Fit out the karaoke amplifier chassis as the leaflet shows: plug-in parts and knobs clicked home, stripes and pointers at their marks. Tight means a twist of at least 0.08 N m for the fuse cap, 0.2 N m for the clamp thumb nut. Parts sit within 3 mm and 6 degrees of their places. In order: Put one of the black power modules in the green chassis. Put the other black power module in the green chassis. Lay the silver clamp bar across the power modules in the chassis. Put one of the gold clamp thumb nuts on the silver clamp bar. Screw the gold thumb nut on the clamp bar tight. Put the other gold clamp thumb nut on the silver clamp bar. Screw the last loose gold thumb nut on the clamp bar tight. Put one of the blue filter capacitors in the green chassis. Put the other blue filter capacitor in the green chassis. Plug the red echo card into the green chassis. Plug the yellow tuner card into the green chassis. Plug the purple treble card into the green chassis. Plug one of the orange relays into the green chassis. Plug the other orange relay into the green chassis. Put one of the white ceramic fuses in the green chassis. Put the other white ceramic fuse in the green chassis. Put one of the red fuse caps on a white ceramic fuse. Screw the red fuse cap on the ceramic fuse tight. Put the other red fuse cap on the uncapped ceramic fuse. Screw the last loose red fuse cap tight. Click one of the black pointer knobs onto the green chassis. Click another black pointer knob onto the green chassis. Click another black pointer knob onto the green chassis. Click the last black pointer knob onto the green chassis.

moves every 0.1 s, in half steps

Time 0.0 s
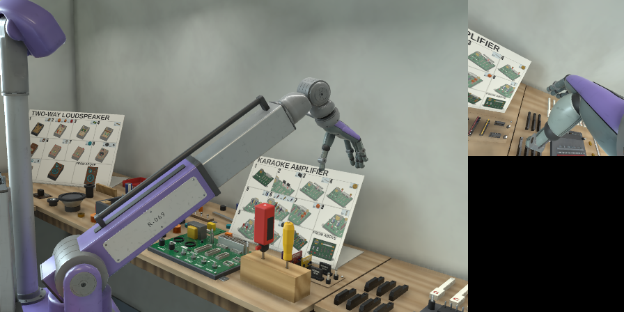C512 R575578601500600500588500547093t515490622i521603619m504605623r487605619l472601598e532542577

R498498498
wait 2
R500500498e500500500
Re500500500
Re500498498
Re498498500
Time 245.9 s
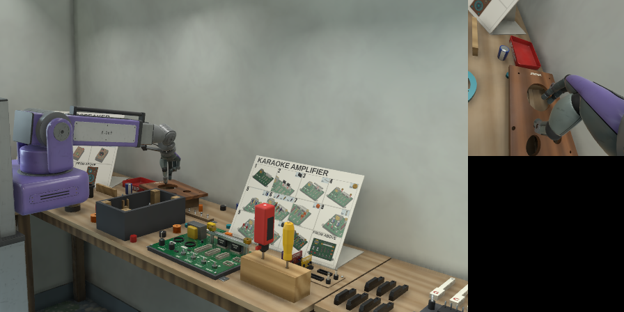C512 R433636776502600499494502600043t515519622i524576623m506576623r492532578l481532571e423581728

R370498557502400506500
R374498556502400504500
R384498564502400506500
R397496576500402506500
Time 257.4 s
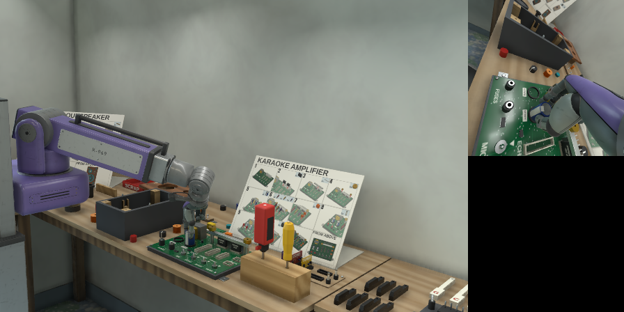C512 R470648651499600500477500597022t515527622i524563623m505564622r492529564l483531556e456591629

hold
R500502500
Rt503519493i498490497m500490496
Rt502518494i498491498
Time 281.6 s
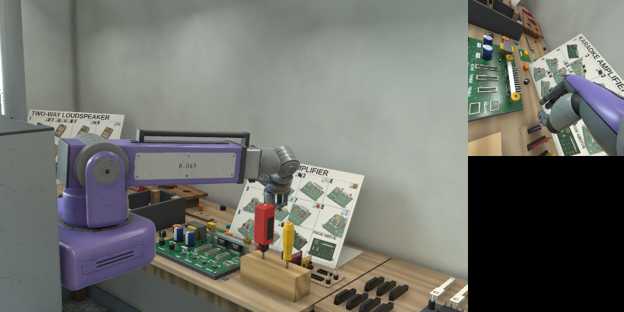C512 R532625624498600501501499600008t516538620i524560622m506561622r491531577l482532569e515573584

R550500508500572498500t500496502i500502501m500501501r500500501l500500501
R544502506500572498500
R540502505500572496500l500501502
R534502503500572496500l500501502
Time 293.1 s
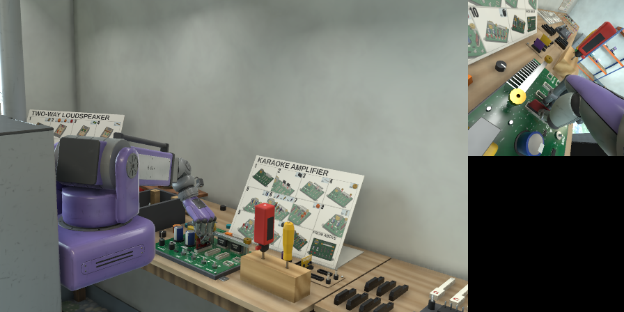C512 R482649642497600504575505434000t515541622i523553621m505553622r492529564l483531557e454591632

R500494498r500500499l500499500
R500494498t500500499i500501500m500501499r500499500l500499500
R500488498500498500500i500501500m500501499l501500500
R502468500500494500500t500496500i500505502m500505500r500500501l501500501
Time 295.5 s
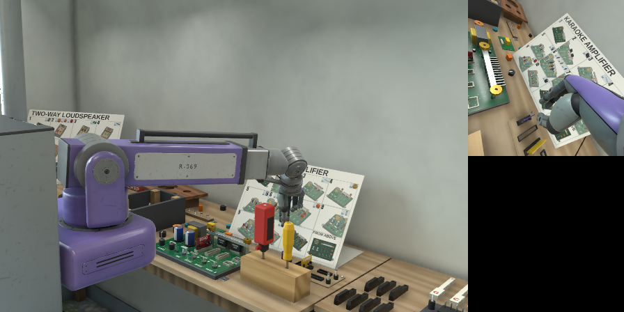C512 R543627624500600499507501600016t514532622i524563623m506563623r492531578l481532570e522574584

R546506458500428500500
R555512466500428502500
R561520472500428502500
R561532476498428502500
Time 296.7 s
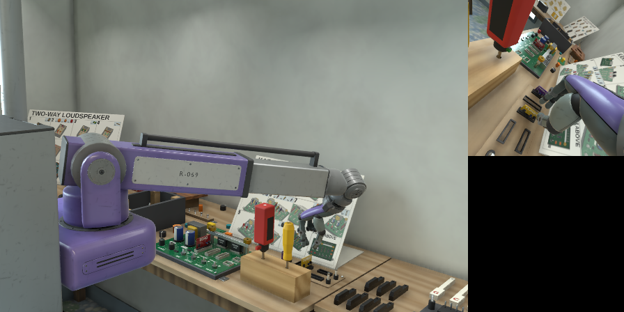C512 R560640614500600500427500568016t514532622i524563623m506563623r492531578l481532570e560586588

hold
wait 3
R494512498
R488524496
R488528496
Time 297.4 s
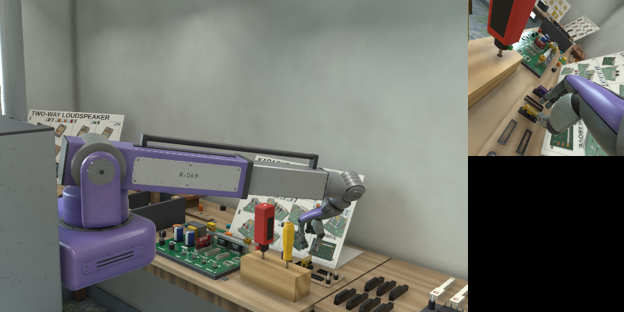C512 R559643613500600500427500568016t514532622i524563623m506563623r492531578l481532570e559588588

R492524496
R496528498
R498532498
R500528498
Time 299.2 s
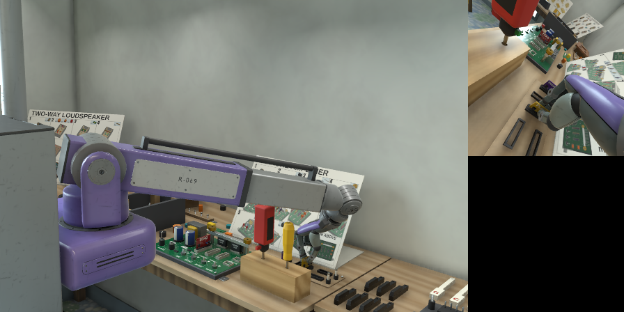C512 R558652613500600500427500568001t515538622i524554621m506553623r492531578l481532570e558596587

Rt500499500i500499500m500499500
Rt501507497i499494498m499496497r500500498l501500499
Rt502514493i498491497m499492495r500499496l502499496
R500498498t503520490i497490496m499490494
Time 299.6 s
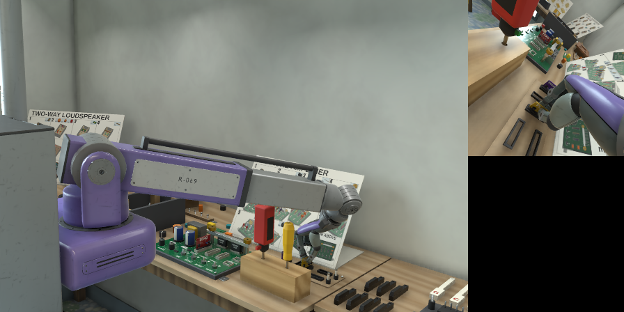C512 R558652613500600500427500568000t515539621i523552620m506552622r492531577l482532569e558596587

Rt502519491r500499496l502499496
Rt502518492r500499496l502499496
Rr500499496l501499496
R498494498r500499496l501499496
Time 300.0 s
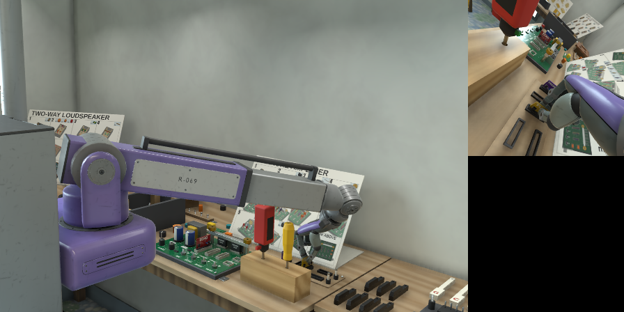C512 R558652613500600500427500568000t515540621i522552620m506552622r492530572l484530563e559596587

R498482500i499492497r500499496l501500497
R498464500r500499496l501500497
R488444504r500499496l500500498
R468426507
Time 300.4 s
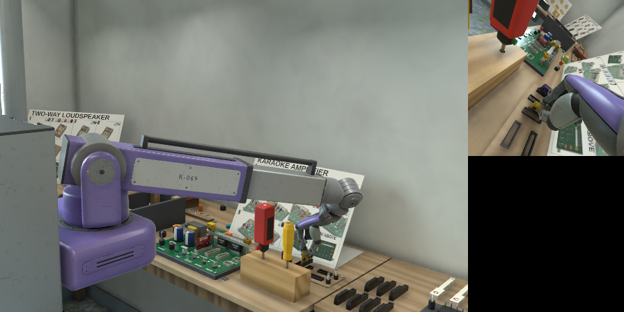C512 R558645613500600500427500568000t515540621i523552620m506552622r492528568l484530559e558590588

R443424514r500500496l500501499
R419434521
R403450529
R395466530m499491496r500500497l500500499
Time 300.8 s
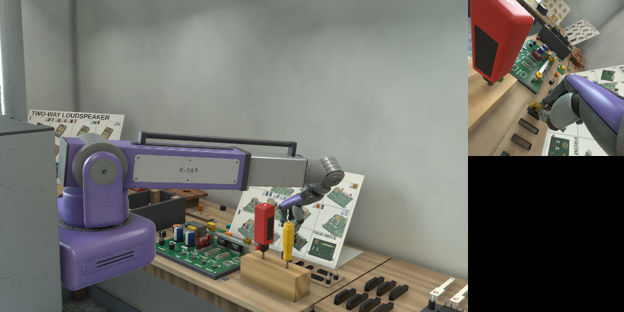C512 R543632618500600500427501568000t515540621i523552620m506552622r492528566l483531557e543579590

R393476530
R391484530
R391490530
R391496532
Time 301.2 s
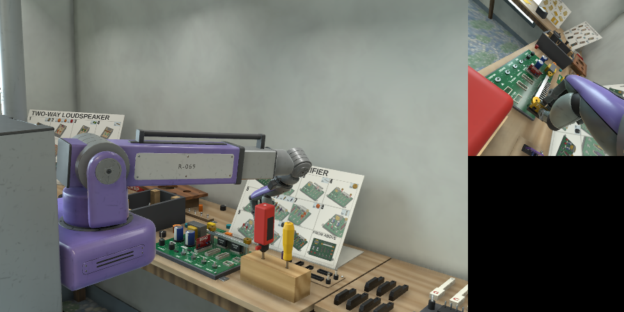C512 R521629624501600499427501568000t515540621i523552620m506552623r492528564l483531556e523576595

R391498532
R391500532
R395510530
R403524531502502502500
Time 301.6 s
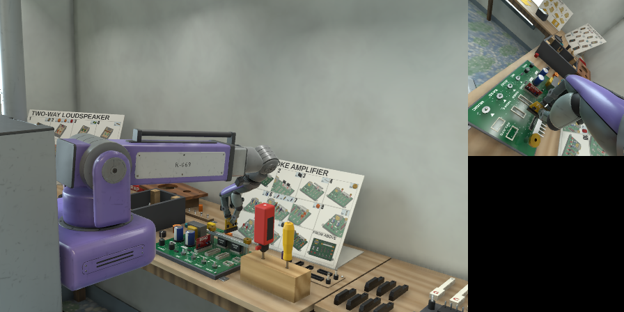C512 R499629631501600499427501568000t515540621i523552620m506552623r492528564l483531556e503576599

R425536523
R458546508
R484542499
R498524498
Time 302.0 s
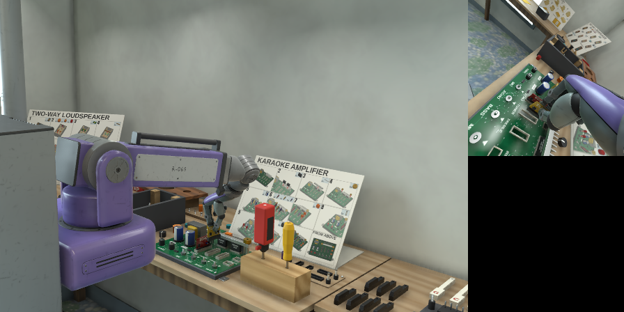C512 R489637634500600499428500569000t515540621i523552620m506552623r492528564l483531556e494583600

R500510498
hold
R500500498
hold
hold
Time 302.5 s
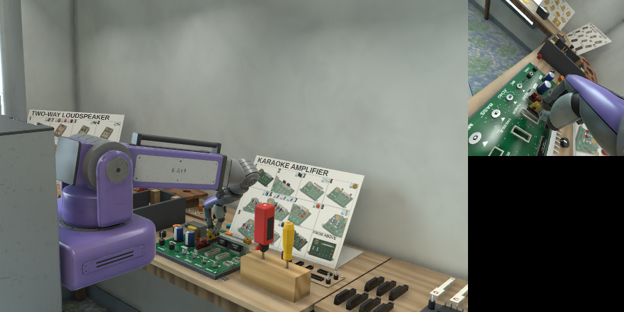C512 R489639634500600500428500569000t515540621i523552620m506552623r492528564l483531556e494584600

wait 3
R498508500500496500500
R496516500500492500500
R498524500
R500524498
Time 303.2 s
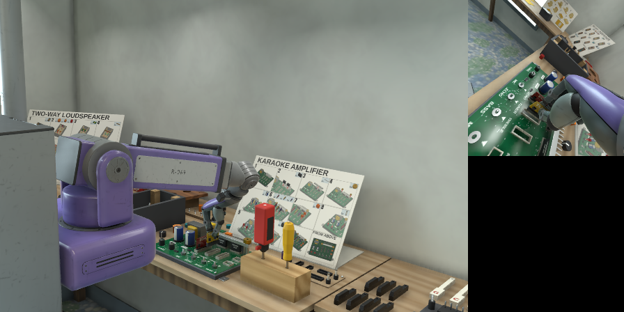C512 R488642634500600500425500566000t515540621i523552620m506552623r492528564l483531556e495586601

R500524498
R500520498
R500516500
R500514498
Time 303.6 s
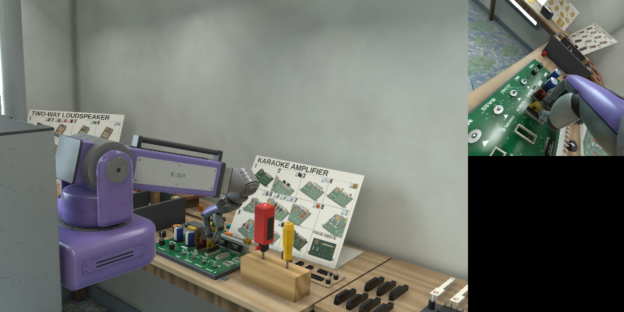C512 R488647634500600500425500566000t515540621i523552620m506552623r492528564l483531556e495590601

R500512498
R500512498
R502510498
hold
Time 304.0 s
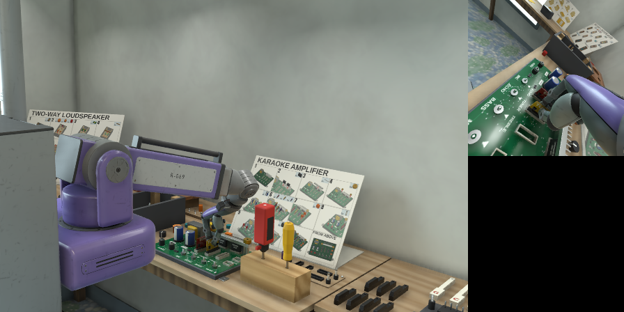C512 R488648635500600500425500566000t515540621i523552620m506551622r492528564l483531556e495591602

Rt501517492m499491495
hold
hold
R502510498
R502514498
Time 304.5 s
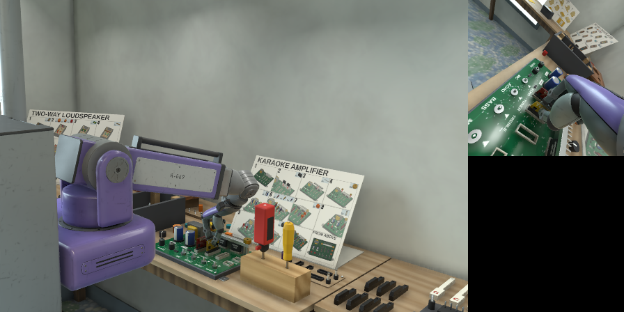C512 R488648634500600500425500566000t515540621i523552620m506551622r492528564l483531556e495591602

R502518500
R502518500
R504520500t502518492i498491497
R502516498
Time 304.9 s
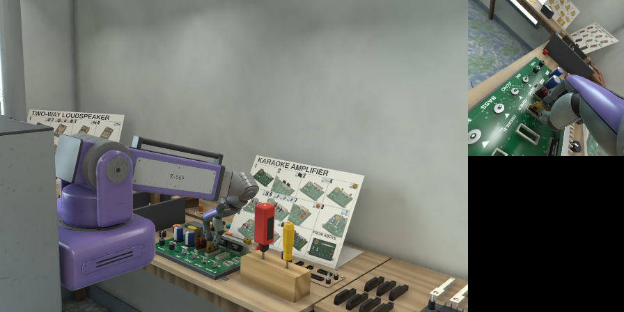C512 R488649635500600500425500566000t515540621i523552620m506551622r492528564l483531556e495593602

hold
hold
R502506496t501509497i499496499m500496498
R502500496t500501500i500501500m500501500r500500499
R502496496t500499500r500500501
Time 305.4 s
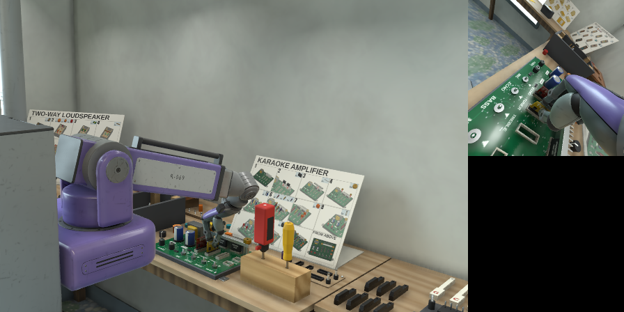C512 R488649635500600500425500567000t515539621i524552620m506552622r492528564l483531556e495592602

R500494498r499500500
R500494498t500499499i499500500m500500499r500500499
R500488498i500501500m500501499r500500499
R504470500500506500500t500496500i500505501m500505500r500500501l500500501
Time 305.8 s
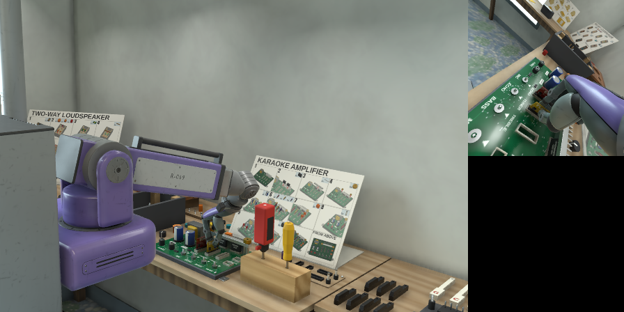C512 R488648634500600500425500566001t515537621i523554621m506554622r492528564l483531556e495591602

R510454504500516500500t500493501i500511502m500509501r499501505l500500505
R531454515500538500500i500508502r499501505l500499507
R559462526502558500500r499503507l500501507
R581474535502570500500t500500501r500502507l500501505
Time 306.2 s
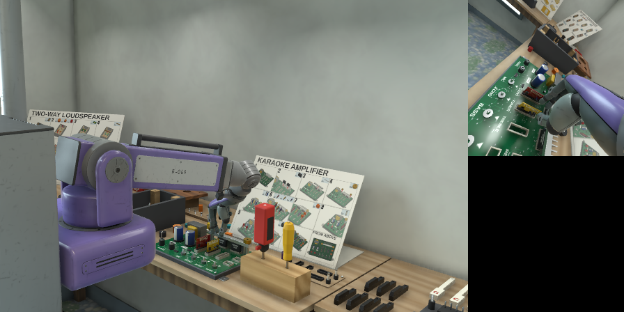C512 R494640637500600500443500582017t514531621i524563623m506562623r492530571l482530562e496585600

R593482537500572500500r500502507
R587488529500572498500l500501502
R575492519500574498500l500501506
R562494508502574498500
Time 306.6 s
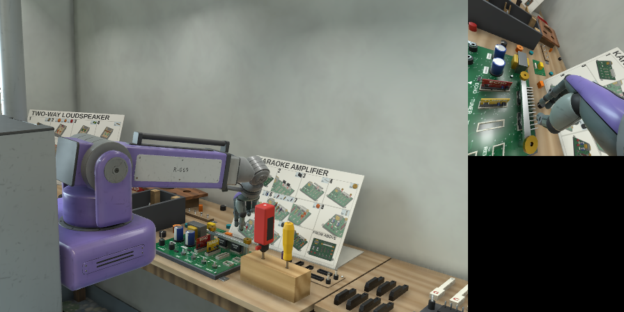C512 R511637643499600499490500599016t514532622i524563623m506563623r492531577l482532567e500582600

R556494502502574498500
R552496498500574498500
R548498498500572496500
R544498498500572496500
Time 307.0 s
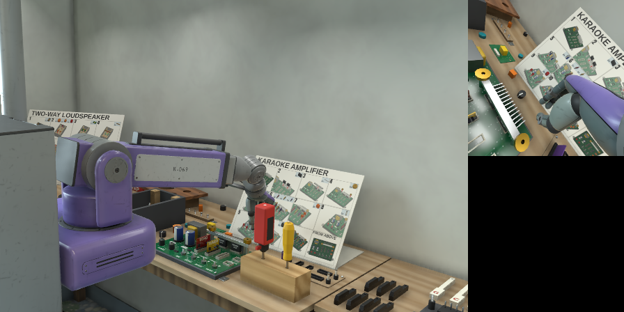C512 R522637644499600500539500592016t514532622i524563623m506563623r492532578l482532570e497582600

R540498495500572498500
R538498491500574498500
R536500489498574498500
R533500483498574498500
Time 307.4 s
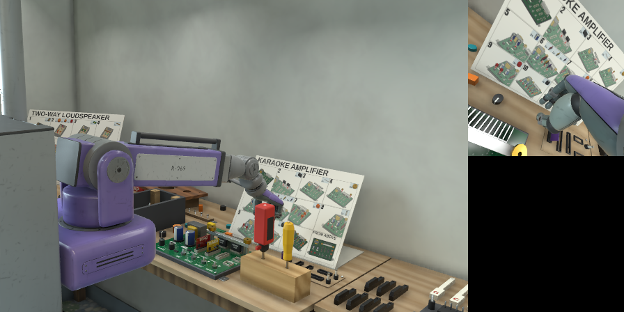C512 R530636642499600500579501561016t514532622i524563623m506563623r492532578l482532570e494582604

R529498479498574498500
R523498471498572498500
R519498465498574498500
R516500457498574498500
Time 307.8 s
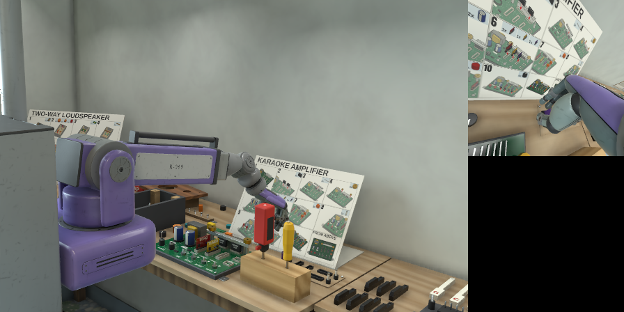C512 R535636637499600501599501515016t514532622i524563623m506563623r492532578l482532570e492582610

R514500452498574498500
R514500452498574498500
R518500457498572500500
R525500467498570500500
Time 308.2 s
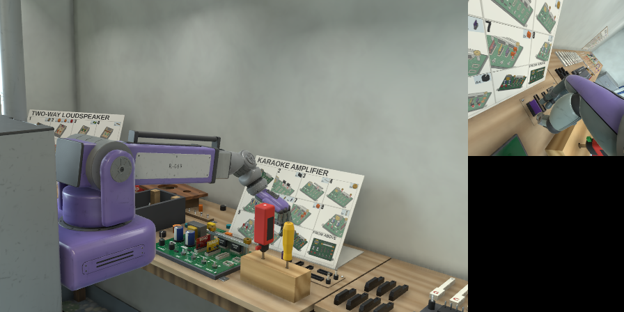C512 R538636628500600501594500465016t514532622i524563623m506563623r492532578l482532570e495582615

R531502477498568500500
R526512489496550500500
R518520495498530500500
R508518496498514500500
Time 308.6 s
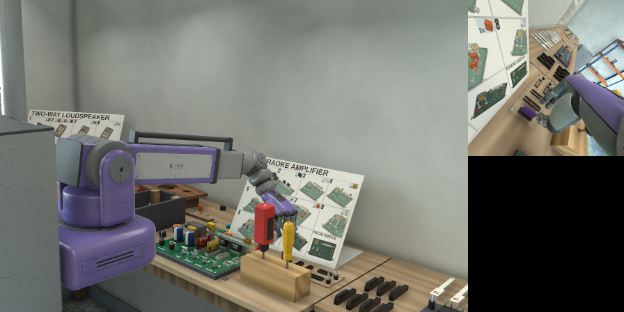C512 R543639626500600500576500435016t514532622i524563623m506563623r492532578l482532570e503584622

R502510496
R500504498
R500502498
hold
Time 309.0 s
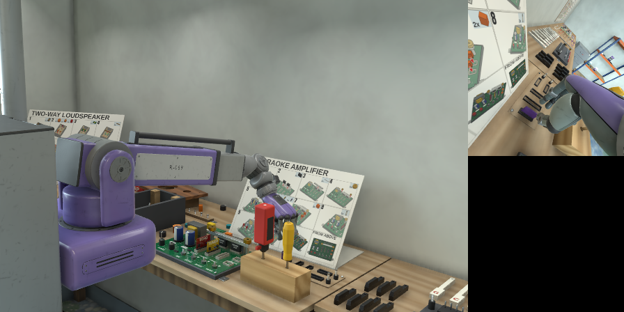C512 R543640625500600500574500433016t514532622i524563623m506563623r492532578l482532570e504586622

hold
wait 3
R504512502
R510524504
R510528502
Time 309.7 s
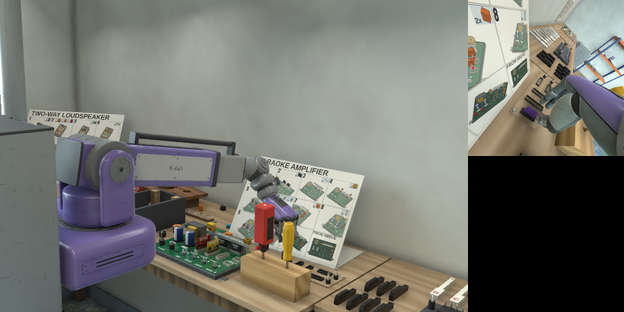C512 R544643626500600500574500433016t514532622i524563623m506563623r492532578l482532570e504588623

R506526500
R502528498
R500532498
R500528498
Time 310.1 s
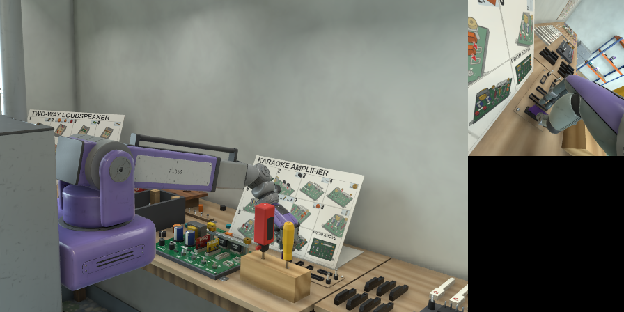C512 R545648626500600500574500433016t514532622i524563623m506563623r492532578l482532570e505593623

R500520498
hold
hold
hold
Rt501504500i500496499m500497500
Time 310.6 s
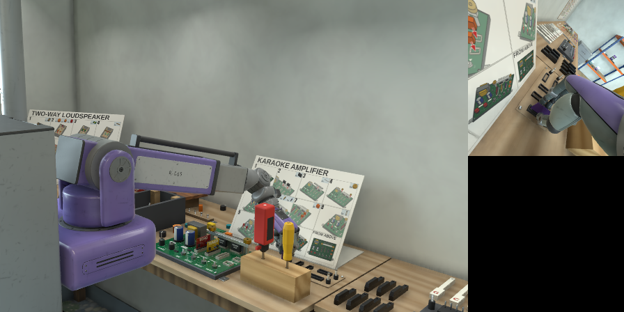C512 R545652626500600500574500433016t514532622i524563623m506563623r492532578l482532570e505595623

Rt501506500i500494499m500496500
Ri500496499m500495500
Rt500505500i500499500m500495500
Rt500505499i500498499m500495500
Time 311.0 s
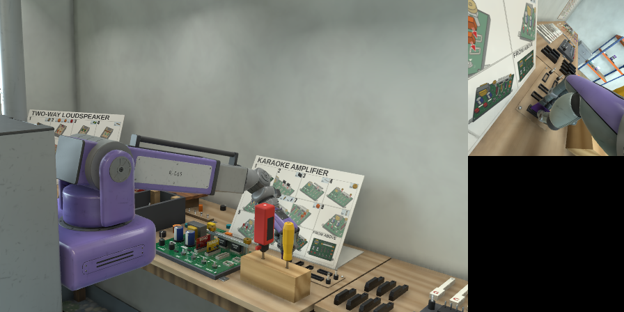C512 R545652626500600500574500433005t515538622i524558622m506557623r492532578l482532570e505595623

Rt500505500i500496499m500495500
Rt500505500i500497499m500495500
Rt500499500i500503501m500501500
Rt500504498i500501500m500498499
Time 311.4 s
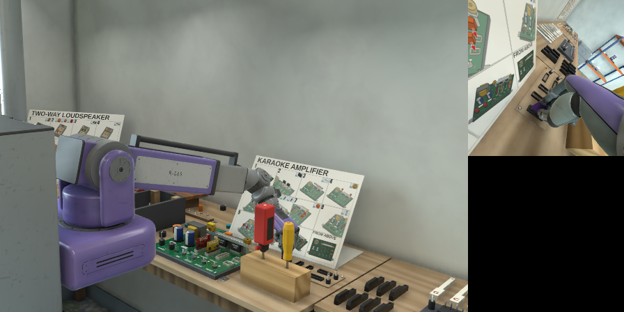C512 R545651626500600500574500433000t515540623i524556621m506554624r492532578l482532570e505595623

Rt501512494i499496499m499493496r500499497l500500498
Rt502519491i498491497m499489495r500499496l501499497
Rt503521490i498491497m499488494r500499496l502499496
Rt503520491m499488494r500499496l502500496
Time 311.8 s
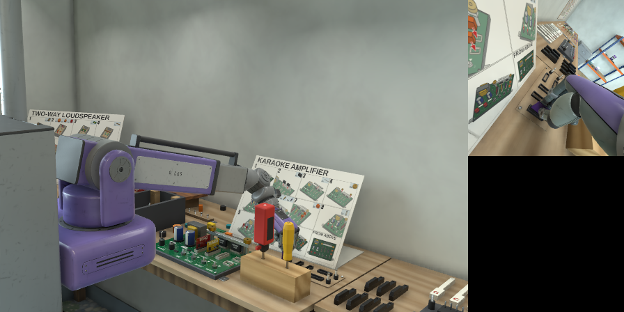C512 R545652626500600500574500433000t515542621i523555621m506554623r492531575l483531567e505595623

Rr500499496l502500496
Rr500499496l501499496
Rr500499496l500499496
Rr500499496l500499497
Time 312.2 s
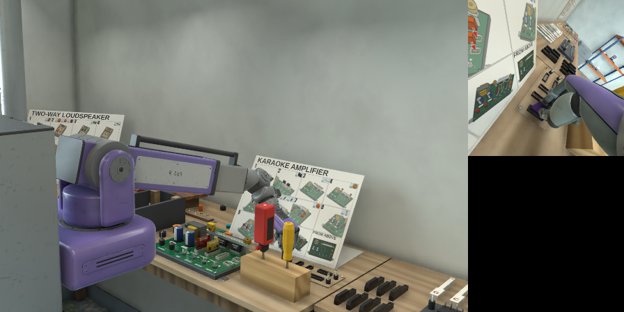C512 R545652626500600500574500433000t515543622i523555621m505554623r492530572l484530562e505595623

Rt502519491r500499496l500500497
R500496498r500499496
R500494498
R498484498r500500496l500501499
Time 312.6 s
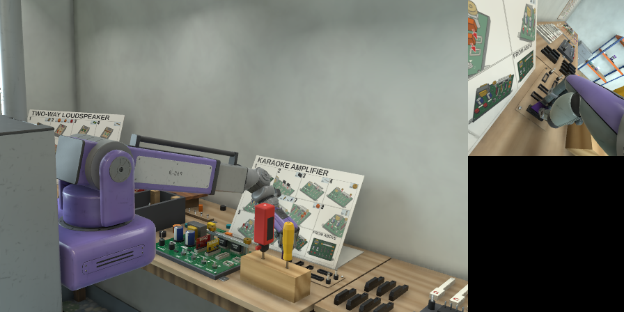C512 R545651626500600500574500433000t515543622i523555621m505554623r492528567l483530558e505595623

R498466498
R488442500
R472422499r500500497l501500500
R448420500500502500500
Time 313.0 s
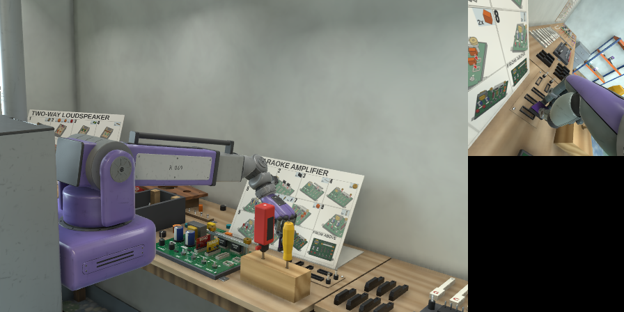C512 R541639626501600500574500433000t515543622i523555621m505554623r492529565l483531557e503586623

R422432499
R402448500
R390464500
R388480500
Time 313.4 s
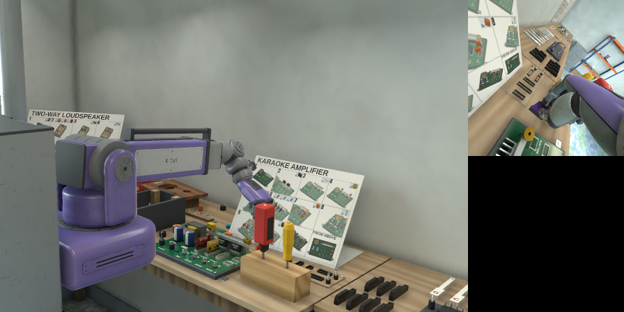C512 R521629627501600500574499432000t515543622i523555621m505553623r492528564l483531556e487577622

R386488500
R390502502500502502500
R396522504
R422540503
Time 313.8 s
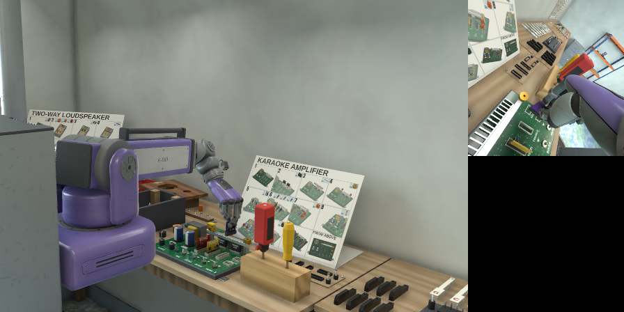C512 R500631628501600500573499432000t515543622i523555621m505553623r492528564l483531556e468577621

R456550498
R484544495
R498526496
R500510496
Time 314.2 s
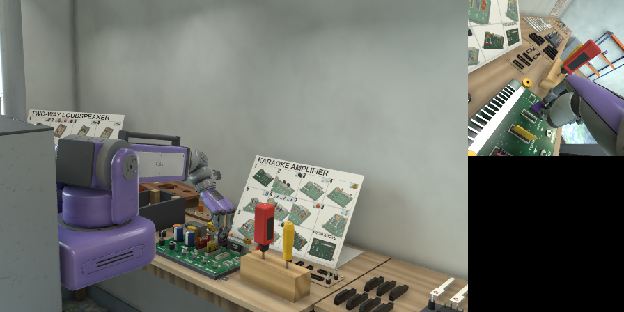C512 R497639627500600500573499432000t515543622i523555621m505553623r492528564l483531556e464584621

hold
hold
R502500498t502518491i499491497
hold
hold
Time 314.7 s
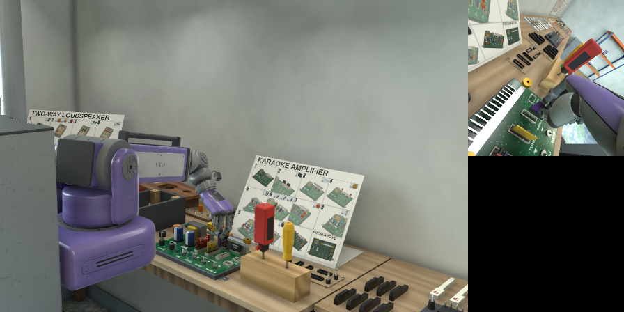C512 R497639627500600500573500432000t515542622i524555621m505553623r492528564l483531556e464584621

hold
hold
R500506500502492500500
R502514502502486500500
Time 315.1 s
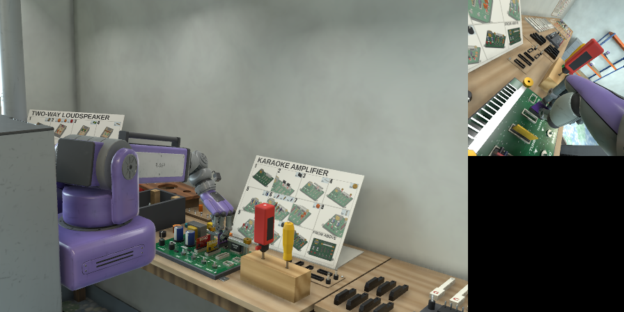C512 R497640627500600500575500434000t515542622i524555621m505553623r492528564l483531556e464584620

R502522500502486500500
R502526498502492500500
R500524496
R500520496
